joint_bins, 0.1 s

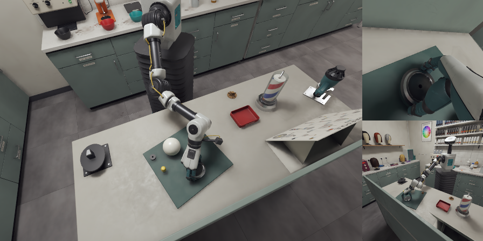R joints 22 48 60 9 -73 81, 414 -715 31, 14 -1 -99, -7 -100 0, 85, tips 15 -3 125, 24 96 126, 6 96 125, -10 41 58, -22 40 53. Torso joints 370. Base. Camera 470 -988 841, -22 52 -82, 94 34 -4

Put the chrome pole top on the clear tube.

130 130 138 130 118 124 186 128 128 128 128 128 128 128 128 128 128 128 128 128 128 128 128 128 128 128
